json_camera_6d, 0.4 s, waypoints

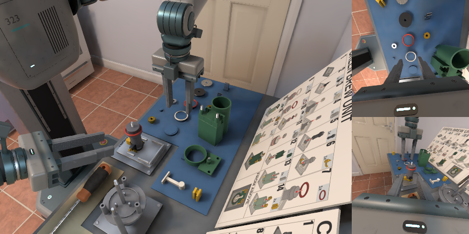R -174 65 592, 78 -16 61, 58 55 -60, 46. L 10 -34 728, 4 72 70, 87 31 -37, 54. Camera 538, -4 -72 -70
{"right": {"position": [-0.174, 0.065, 0.592], "rotation": [0.238, -0.822, -0.518, 0.582, 0.548, -0.601], "gripper": 0.046}, "left": {"position": [0.010, -0.034, 0.728], "rotation": [0.486, -0.622, 0.614, 0.873, 0.313, -0.374], "gripper": 0.054}}

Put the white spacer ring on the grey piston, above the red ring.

{"right": {"position": [-0.175, 0.066, 0.592], "rotation": [0.237, -0.821, -0.519, 0.582, 0.548, -0.601], "gripper": 0.046}, "left": {"position": [0.016, -0.010, 0.755], "rotation": [0.485, -0.627, 0.610, 0.873, 0.311, -0.375], "gripper": 0.054}}
